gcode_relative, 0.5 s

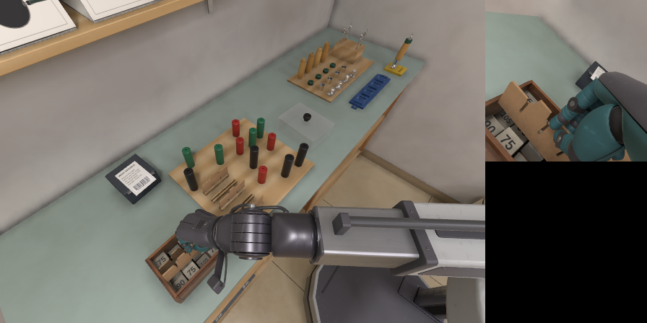R 630 446 977, 8 12 -99, 96 26 11, 0, tips 16 43 120, 28 52 120, 7 53 122, -8 27 71, -17 31 64. Base. Camera 438 480 1538, 39 -43 -81, -74 -67 0

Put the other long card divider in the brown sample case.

G91 G1 X0.0 Y4.9 Z-19.0 A-3.1 B-0.4 C0.0 S0.0
